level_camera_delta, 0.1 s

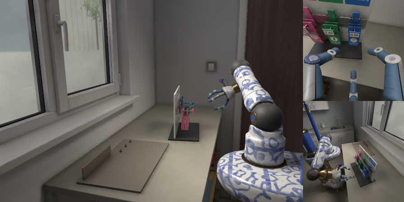R 371 332 1500, -83 53 14, 38 37 85, 79, tips 0 -48 147, 41 24 147, -41 24 146. Base. Camera 1351, 0 21 98, 100 2 0

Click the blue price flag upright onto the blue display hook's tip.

done
